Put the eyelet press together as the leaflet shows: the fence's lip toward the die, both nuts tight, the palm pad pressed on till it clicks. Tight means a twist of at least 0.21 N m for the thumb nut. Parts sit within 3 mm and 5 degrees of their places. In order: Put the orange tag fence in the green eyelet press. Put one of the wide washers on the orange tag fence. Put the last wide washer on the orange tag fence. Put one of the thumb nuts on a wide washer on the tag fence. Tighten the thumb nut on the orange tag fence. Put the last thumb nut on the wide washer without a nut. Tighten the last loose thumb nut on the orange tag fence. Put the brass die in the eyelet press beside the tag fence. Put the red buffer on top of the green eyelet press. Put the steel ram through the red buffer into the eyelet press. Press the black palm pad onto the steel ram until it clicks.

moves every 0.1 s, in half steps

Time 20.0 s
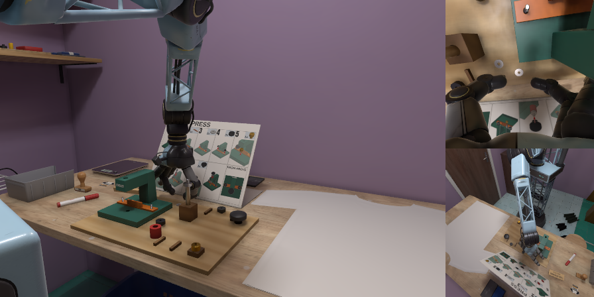C512 R468590489500600500422500562044t500464659i530625656m500531660r470624657e484456394

R500504500m500501500
hold
R501502498501500498500
R501502498
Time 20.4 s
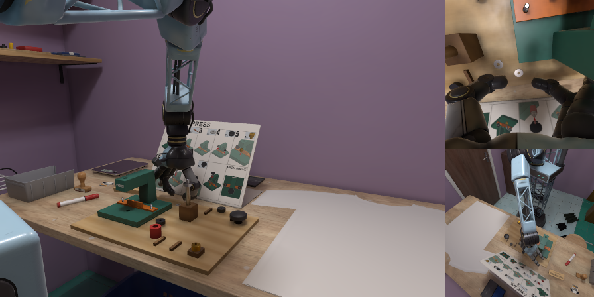C512 R468590489500600500422500563044t500465658i530625656m500532660r470624658e484456395

hold
R500504500
hold
hold
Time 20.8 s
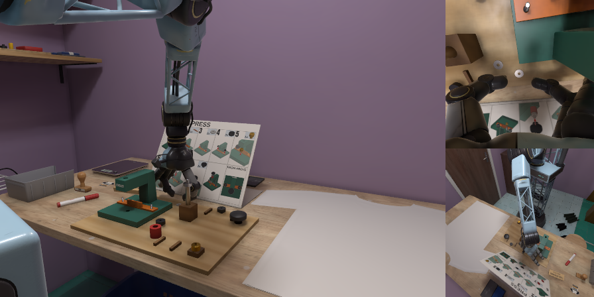C512 R468591489501600500422500563044t500465658i530625656m500532660r470624658e483457395

hold
Rt500503500m500499500
R501502498t500507500m500495500
R499506497t500506500m500492500
R499508497t500505500m500495500
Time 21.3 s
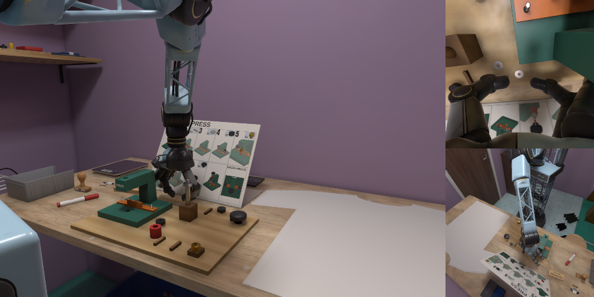C512 R468591489501600501422500563035t500470658i530625656m500528660r470624658e483457395

R500510500t500503500m500495500
R500510500t500503500m500496500
R500510500
R500510500502500501500t500503500
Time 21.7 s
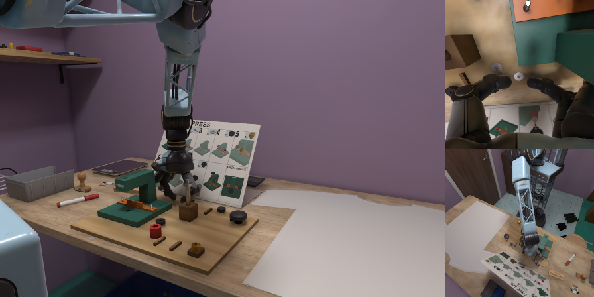C512 R468594489501600500422500563027t500473658i530625656m500523660r470624658e483459395

R501510498t500501499i500498502m500496499r500499500
R501510498t500500499i500500501m500500501r500501499
R500510500t500500499m500499500
R500510500t500501501m500502501r500503497
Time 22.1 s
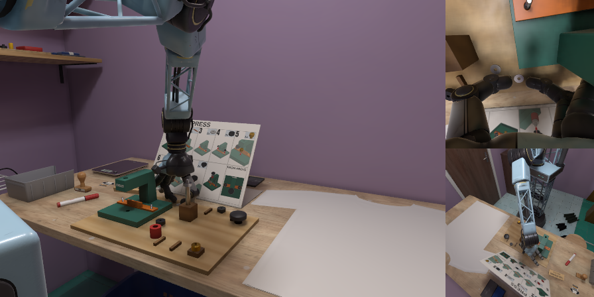C512 R468596489500600501422499563024t500474657i530625657m500521660r470622660e483460396

R501510498m500501500r500504496
R501508498t500501500i500501499
R500500500t500501500
hold
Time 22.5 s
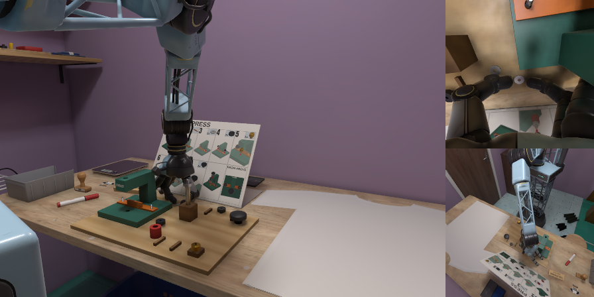C512 R468597489500600501422500563024t500475657i530623658m500522660r470621660e483460396

hold
hold
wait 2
Rt500502500m500498500r500503497
Rt500505500m500495500
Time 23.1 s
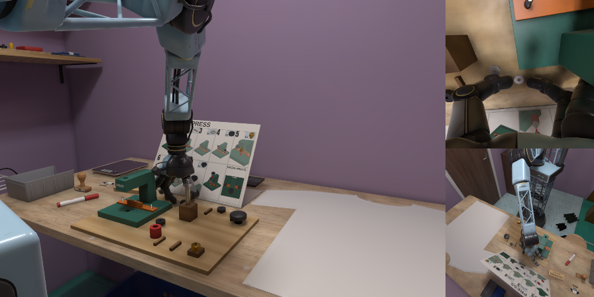C512 R468597489500600501422500563023t500475657i530623658m500522660r470621660e483460396

hold
Rm500495500
Rt500503500m500495500
Rt500503500m500495500
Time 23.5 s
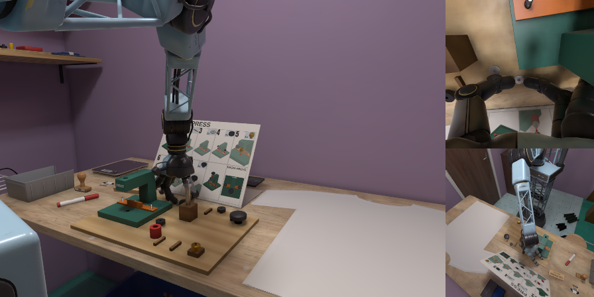C512 R468597489500600501422499563013t500480658i530623658m500516660r470620661e483460396

Rt500503500m500495500
Rt500499500m500499500
Rt500501499i500500499m500497498r500503497
Rt500502498i500496504m500496497r500499501
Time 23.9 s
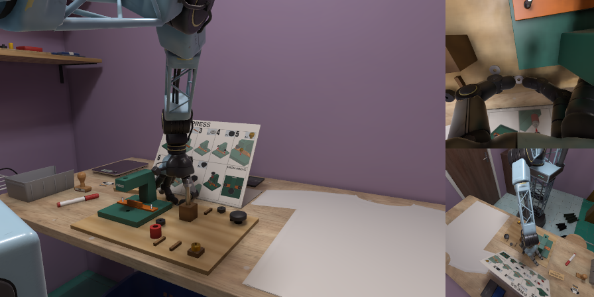C512 R468597489500600501422499563011t500480658i530622660m500514660r470620661e483460396

R501502498i500493506r500496503
Rt500503499i500493505m500495498r500494504
Ri500493506r500494504
Ri500493505r500492505
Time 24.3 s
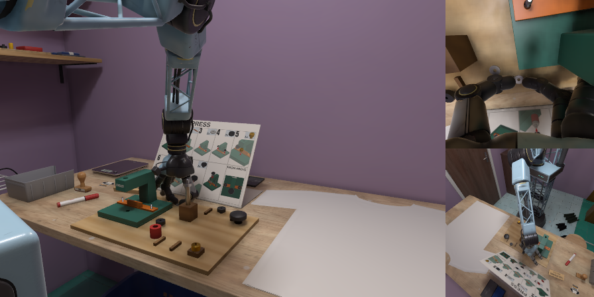C512 R468597489500600502422499563011t500480658i530618663m500514660r470613666e483460396

Ri500492506r500492505
R500504500498500499500r500492505
Ri500492506r500492505
R501502498
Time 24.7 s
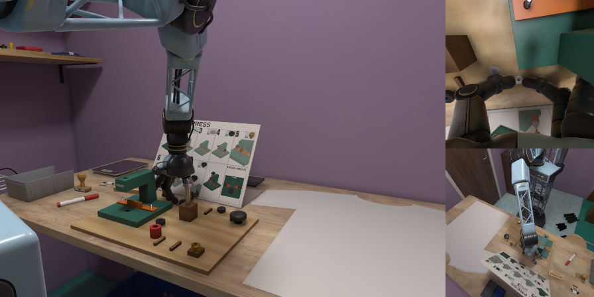C512 R468597489499600501422498563011t500480658i530616664m500514660r470604672e484461396

hold
Ri500495504r500498501
hold
hold
R500492500500500500500
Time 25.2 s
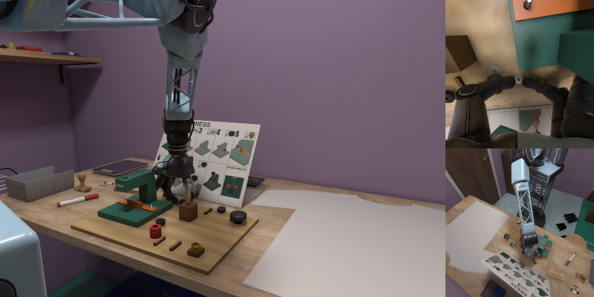C512 R468596489499600501422498563011t500480658i530615665m500514660r470601674e484460395

R500482500499502497500
R495466507499508497500
R483452517499514497500
R472436528499524497500
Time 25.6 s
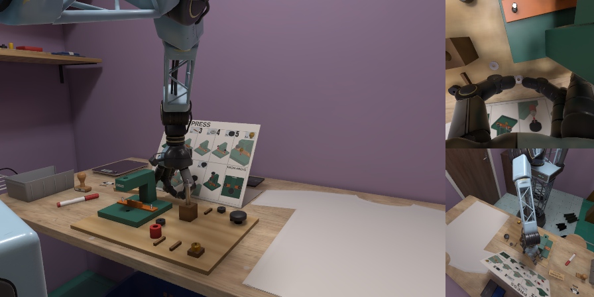C512 R466588491500600501427499569011t500480658i530610669m500514660r470601674e482457395

R463426537498532499500
R447420544498538499500
R438416547500544500500
R423420540500552500500
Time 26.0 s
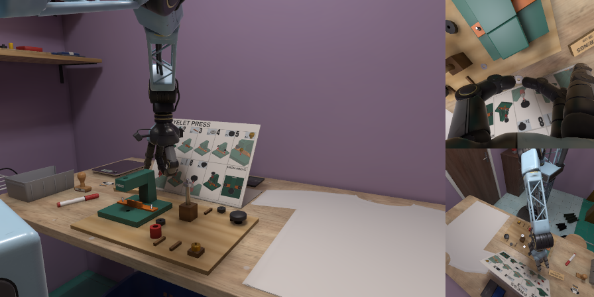C512 R454571500500600501451499587011t500480658i530610669m500514660r470601674e471452397

R417430529498558499500
R414452508498560499500
R413474487501560498500
R420506457501560498500e457458490
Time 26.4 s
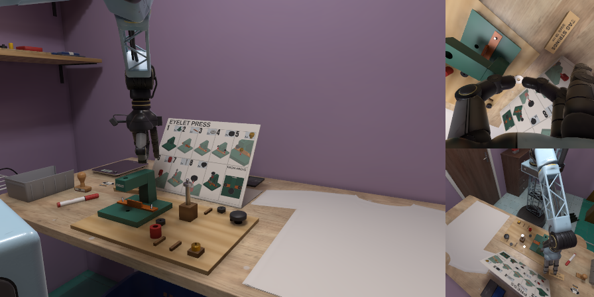C512 R436563501501600500494500600011t500480658i530610669m500514660r470601674e457447398

R430532435500554500500e466458489
R446556427500542500500e470464489
R462562430500530500500
R475564442
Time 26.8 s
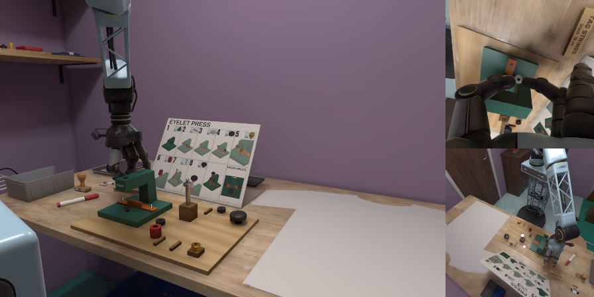C512 R425575486502600500522499598011t500480658i530610669m500514660r470601674e450440395

R489556462499504502500
R497544480
R498528493
R498512499
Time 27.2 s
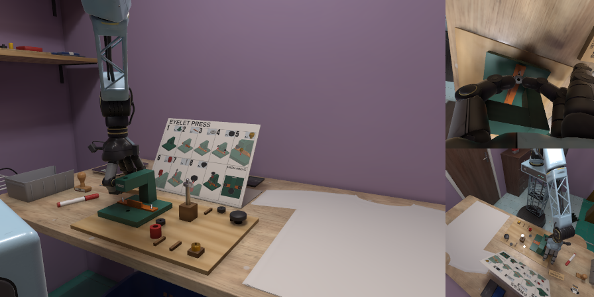C512 R424583483501600500523500597011t500480658i530610669m500514660r470601674e449441396

R500504500
hold
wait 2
R500502500
R500504500
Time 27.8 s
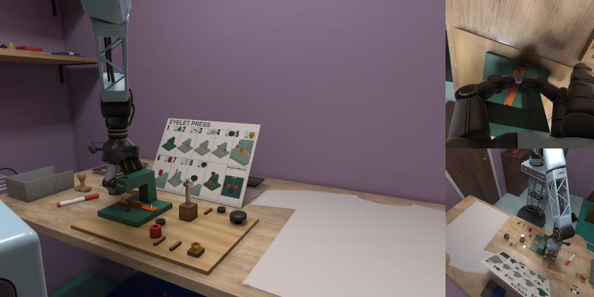C512 R424584483501600500522500597011t500480658i530610669m500514660r470601674e449442396

R500508500
R500510500
R500510500
R500510500
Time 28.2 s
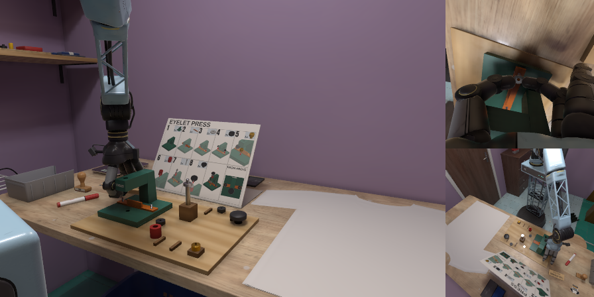C512 R424586483501600500522500597011t500480658i530610669m500514660r470601674e449444397

R500510500
R502510501
R502508501
R501510498
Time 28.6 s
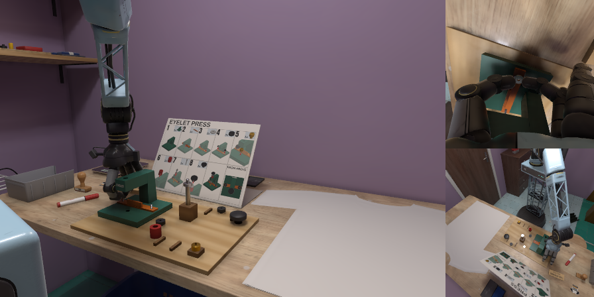C512 R424588483501600500522500597011t500480658i530610669m500514660r470601674e449445398

R501510498
R501512498
R501510498
R501506498
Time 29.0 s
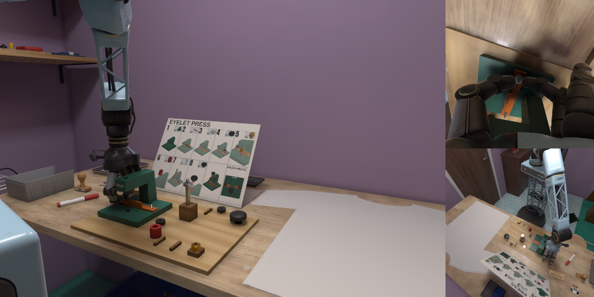C512 R424590483501600500522500597011t500480658i530610669m500514660r470601674e448447398

hold
hold
R501502498m500496498
Rt500501499m500499499
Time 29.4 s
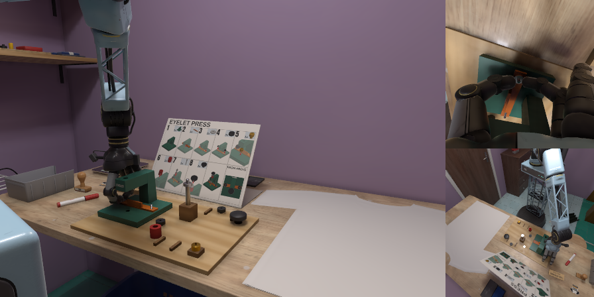C512 R424590483501600500522500597011t500480658i530610669m500514660r470601674e448447398

Rt500499500m500501500
R500498500
R500488500t500498500m500501500
R500476500500502500500t500496500i500506496m500505500r500510494
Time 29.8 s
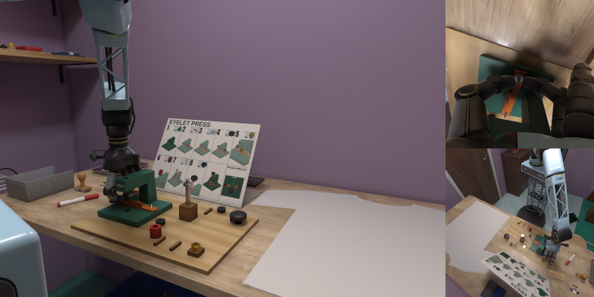C512 R424589483501600500523500597013t500479658i530610669m500515660r470601674e448446398

R500460500500506500500t500493500i500510492m500508500r500516490
R500446500500510500500t500491501i500510492m500511500r500516489
R501428503501518498500t500489501i500508493m500511500r500514489
R507416505501528498500t500489502i500506495m500511500r500510492
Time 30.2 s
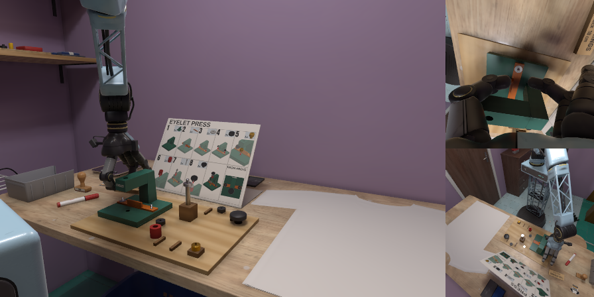C512 R424576483502600500533499595034t500470659i530621660m500527660r470619661e447439395

R518406504501540498500t500493501i500504496
R533406504500550500500t500497500i500503497r500504497e504444472
R553418501500556500500t500499499e514450473
R575440498501558498500t500500499i500505496e517460477
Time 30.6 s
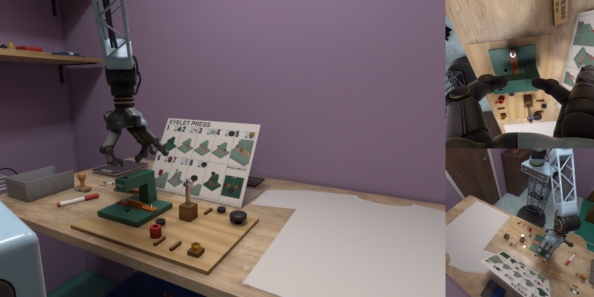C512 R433558483502600501565498576044t500465658i530620661m500533660r470625657e448426389

R592470494501556498500i500505496e523472483
R602498491503550499500e531486490
R605528488503540499500i500502498
R603548487501532498500
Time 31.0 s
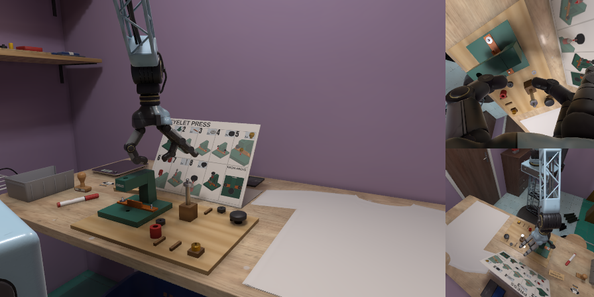C512 R454560481503600502587496549044t500465658i530625657m500533660r470625657e454423387

R592564487500522500500
R581576488500512500500
R571586486
R557590489
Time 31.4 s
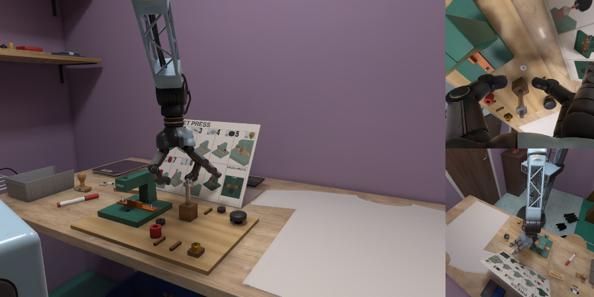C512 R471576479503600501591497542044t500465658i530625657m500533660r470625657e462431390

R536582494
R520568497
R508548496
R503532497
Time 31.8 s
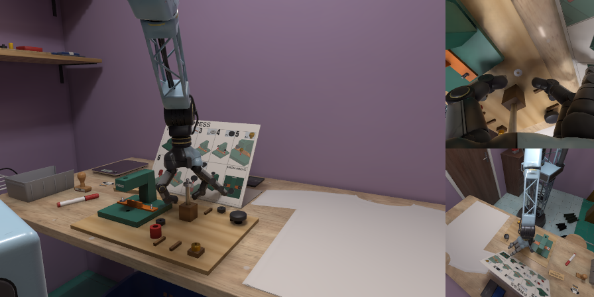C512 R475590478503600501590497542044t500465658i530625657m500533660r470625657e466441394

R501514498
R500504500
hold
hold
R500502500t500505500m500496500
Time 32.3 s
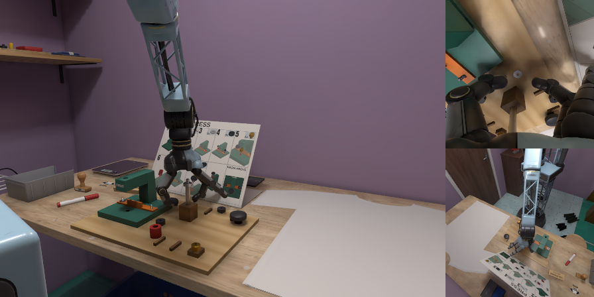C512 R475591478504600501590496542044t500465658i530625657m500533660r470625657e465442394

R500504500t500507500m500495500
R499508497m500495500
R499510497t500505500m500495500
R498510499m500495500
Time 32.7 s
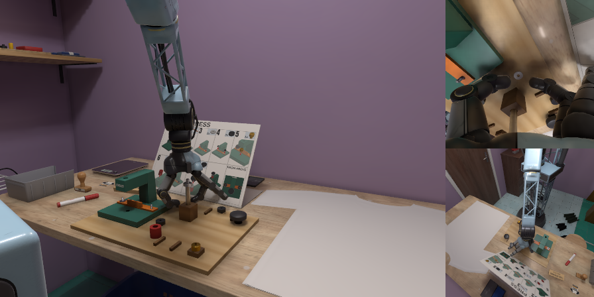C512 R475593478504600501590496542032t500472658i530625657m500527660r470625657e465443395

R500510500t500502500m500495500
R500510500t500502500
R500510500t500499499m500498499
R500510500t500501499i500496503m500496498r500497503
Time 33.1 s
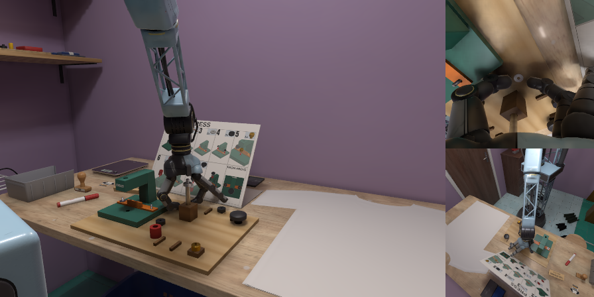C512 R475595478504600501590496542026t500473658i530624657m500523660r470625657e465445396

R501510498t500502500i500500499m500499500r500500499
R501510498t500501500i500500501m500498500r500499500
R500510500t500503499i500496504m500496499r500497503
R500510500t500501500i500502499m500501500r500502499
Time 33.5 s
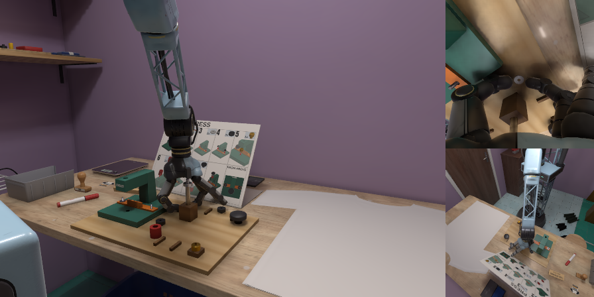C512 R474597478503600501590496543021t500475657i530622659m500520659r470623658e465446396

R500498500
Rm500503501
hold
hold
hold
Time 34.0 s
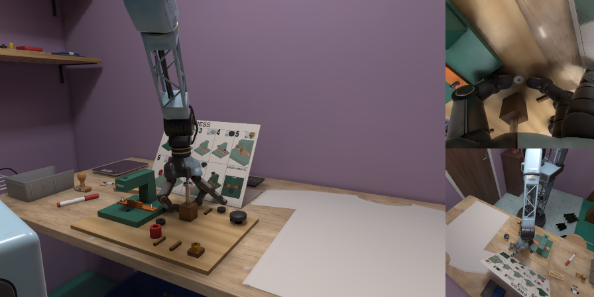C512 R474597478504600501590496542023t500475658i530625657m500522660r470624658e465446396

hold
Rt500503500m500497500
Rt500506500m500495500
hold
Rm500495500
Rt500503500m500495500
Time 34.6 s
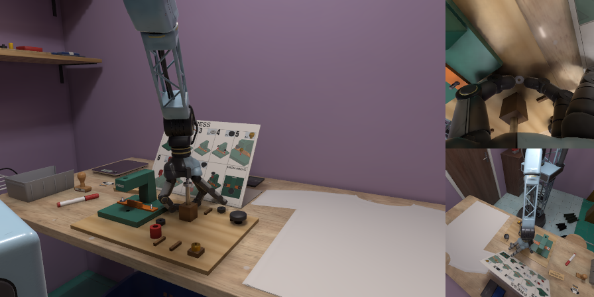C512 R474597478504600501590496542013t500480658i530625657m500516660r470624658e465446396

Rt500503500m500495500
Rt500503500m500495500
Rt500500499m500498499
R500502500t500502498i500497503m500495497r500497502
Ri500492506m500495496r500493506
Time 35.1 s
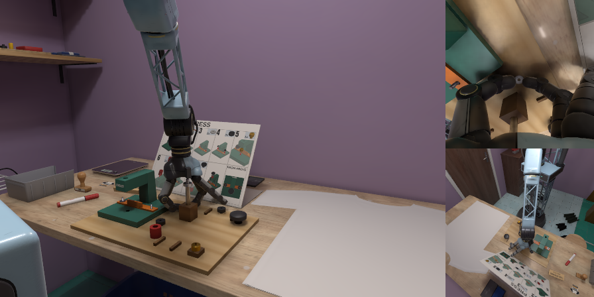C512 R474597478504600501590496542011t500481658i530624657m500515661r470623659e465446396

R500502500t500504498i500491508m500494497r500492507
Ri500492506r500494504
Ri500492506r500496503
Ri500492506r500496502
